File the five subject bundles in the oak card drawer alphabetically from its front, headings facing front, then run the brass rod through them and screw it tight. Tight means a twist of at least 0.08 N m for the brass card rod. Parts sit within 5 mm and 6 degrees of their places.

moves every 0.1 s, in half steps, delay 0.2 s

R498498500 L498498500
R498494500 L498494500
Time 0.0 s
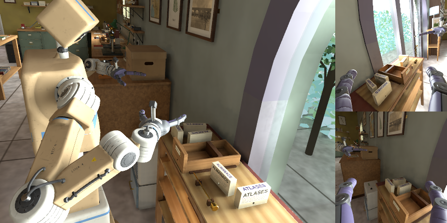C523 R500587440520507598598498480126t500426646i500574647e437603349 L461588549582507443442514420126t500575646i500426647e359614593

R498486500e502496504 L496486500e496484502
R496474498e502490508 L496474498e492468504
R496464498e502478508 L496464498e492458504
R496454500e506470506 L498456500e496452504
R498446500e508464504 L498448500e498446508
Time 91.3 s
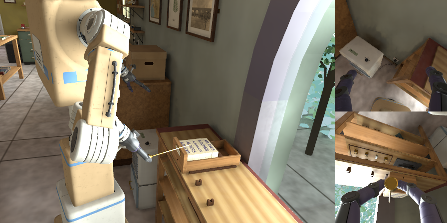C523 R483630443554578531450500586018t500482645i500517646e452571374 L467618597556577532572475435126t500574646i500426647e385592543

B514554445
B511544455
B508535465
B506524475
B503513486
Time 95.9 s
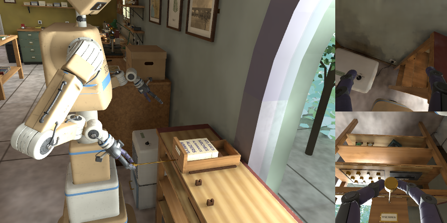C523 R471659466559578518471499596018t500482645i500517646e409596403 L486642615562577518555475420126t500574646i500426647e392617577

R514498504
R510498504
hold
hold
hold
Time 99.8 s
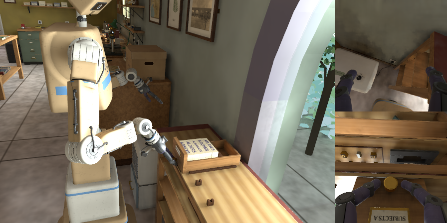C523 R514659479559578518471499596037t500473646i500526646e439609415 L486642615562577518555475420126t500574646i500426647e392617577

R484500496506500480500
R484504496503500464500
R488504496493498446500
R492504498471492430500
R494504498447486421500
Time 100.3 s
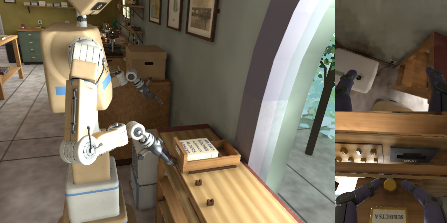C523 R512660478573566520471503596037t500473646i500526646e432609415 L486642615562577518555475420126t500574646i500426647e392617577

R494504500429480417500
R494502502419470419500
R494500502415466431500
R496500500411468443500
R498500498409478457500
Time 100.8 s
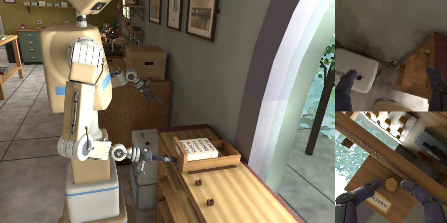C523 R511660478598512518478572566037t500473646i500526646e429614430 L486642615562577518555475420126t500574646i500426647e392617577

R500498498404488467500
R502498498412496473500
R506498500422500475500
R508498502446500483500
R508496504472500492500
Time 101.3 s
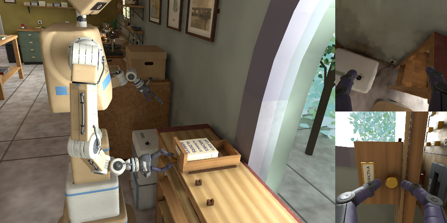C523 R512660478596500530504599488037t500473646i500526646e435615431 L486642615562577518555475420126t500574646i500426647e392617577

R506498502488500496500
hold
hold
hold
hold
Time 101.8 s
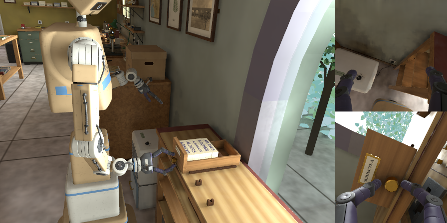C523 R514660479596500530510594468037t500473646i500526646e436615432 L486642615562577518555475420126t500574646i500426647e392617577

hold
R498498498
hold
R498498498
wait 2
R498498500t500505500i500495500
R496498500t500511500i500489500
Rt500511500
Rt500502499i500496499
Rt500508497i500487495
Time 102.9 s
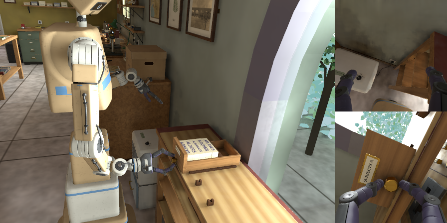C523 R513660478596500530510594468022t500481646i500519647e436615432 L486642615562577518555475420126t500574646i500426647e392617577

Rt500516492i500475488
R498498500t500521491i500470485
R498498500506500502500
R496498500528500508500t500521491i500470485
R496498500554500517500
R496498500576500525500
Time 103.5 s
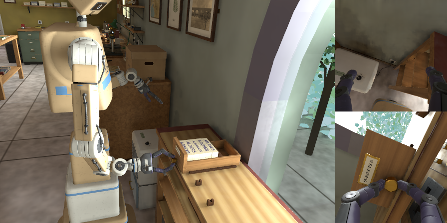C523 R513660478596500530509596472019t500482645i500517645e436615432 L486642615562577518555475420126t500574646i500426647e392617577

R496498500592500529500t500520491
R498498500598500531500
R498498500602500533500
R496498500600500531500
R496498500600500531500
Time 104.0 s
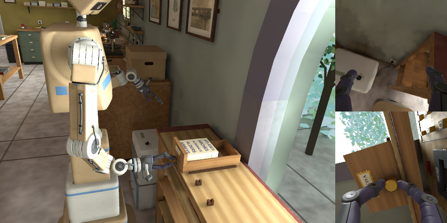C523 R513660478596500529485587547019t500483645i500517645e431615431 L486642615562577518555475420126t500574646i500426647e392617577

R496498500600498531500
R498498500602498531500
R498498500602500533500
R496498500600500533500
R496498500602498531500
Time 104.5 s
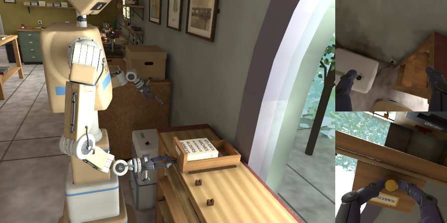C523 R514660478595500530470508595019t500483645i500517645e426614432 L486642615562577518555475420126t500574646i500426647e392617577

R498498500600498531500
R498498500598500531500
R496498500600500531500
R496498500600500531500
R498498500602498531500
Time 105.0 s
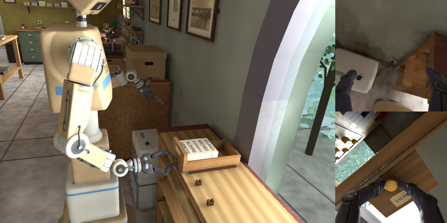C523 R514660478595500530481422559019t500483645i500517645e420614434 L486642615562577518555475420126t500574646i500426647e392617577

R498498500602498531500
R496498500600500531500
R496498500598500531500
R498498500600500531500
R498498500600500531500
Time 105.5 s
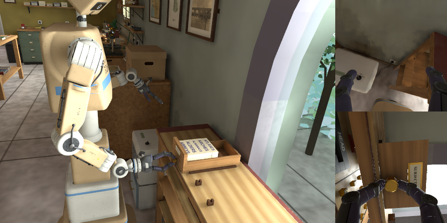C523 R514660478595500530509405471019t500483645i500517645e415613438 L486642615562577518555475420126t500574646i500426647e392617577

R496498500600500531500
R498498500600500531500
R498498500600500531500
R496498500600500531500
R498498500600500531500
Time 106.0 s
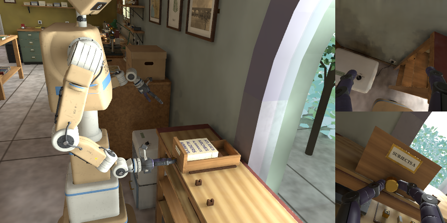C523 R514660479596500529528472408019t500483645i500517645e412613444 L486642615562577518555475420126t500574646i500426647e392617577

R498498500600500531500
R498498500602500531500
R498498500598500529500
R498498500598500531500
R498498500588500527500
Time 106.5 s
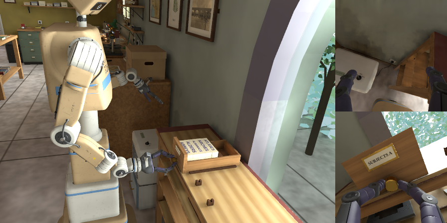C523 R514660479596500529523563426019t500483645i500517645e411613450 L486642615562577518555475420126t500574646i500426647e392617577

R496498500568500521500
R496498500538500513500
R498498500514500504500
hold
hold
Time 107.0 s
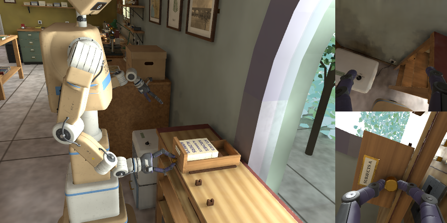C523 R514660479596500529507597476019t500483645i500517645e411613454 L486642615562577518555475420126t500574646i500426647e392617577

Rt500516493i500477490
Rt500505498i500492497
Rt500499500i500501500
Rt500497500i500503500
Rt500495500i500505500
R498498498
hold
Rt500498500i500502500
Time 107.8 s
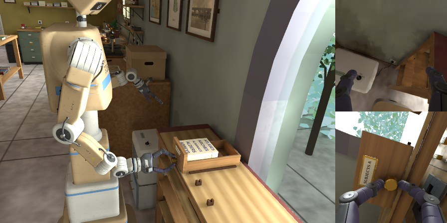C523 R514660479596500529507597476029t500477645i500522646e411613454 L486642615562577518555475420126t500574646i500426647e392617577

R498498498496500498500t500498501i500502501
R498498500472500492500i500502501
R498496500446500483500e496500482
R498496500422500475500
R498498498408500471500
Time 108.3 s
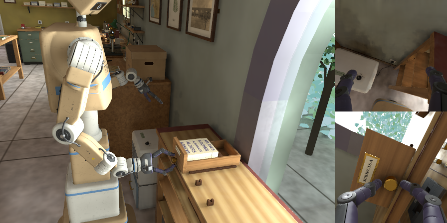C523 R514660479596500529513589457034t500474646i500525647e411613452 L486642615562577518555475420126t500574646i500426647e392617578

R498498498400500471500
R498498500400500471500
R498498500400500469500
R500496498400500469500
R500496498400500469500
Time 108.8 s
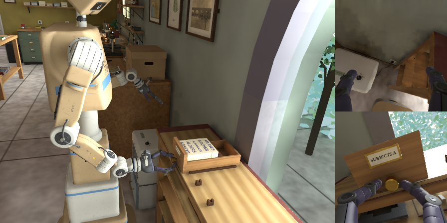C523 R513660479596500529529516406034t500474646i500525647e411613446 L486642615562577518555475420126t500574646i500426647e392616578

R498498500398500469500
R498498500400500469500
R498498500402500469500
R498498500400500469500
R498498500400500471500
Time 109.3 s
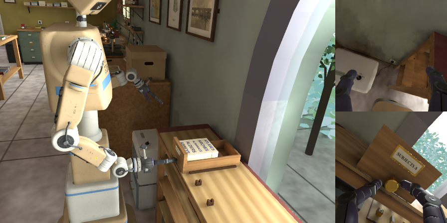C523 R514660479596500529520427434034t500474646i500525647e413613441 L486642615562577518555475420126t500574646i500426647e392616578

R498498500400500469500
R498496498400500469500
R498496500398500469500
R498498500400500469500e524504482
R498498500400500469500
